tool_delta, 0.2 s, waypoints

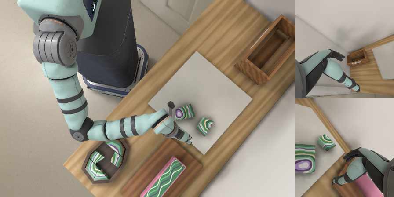R 122 953 -11, -1 100 0, 83 0 -56, 62, tips 13 2 104, 18 76 105, 3 77 105. L 211 542 401, 0 100 0, -98 0 21, 81, tips 13 10 103, 18 -89 104, 3 -90 105. Base. Camera 1041, -1 99 14, 100 1 0

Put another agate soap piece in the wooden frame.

R546538501499501495500t500500500i500500500m500500500 L500500500500500500500 B500500500
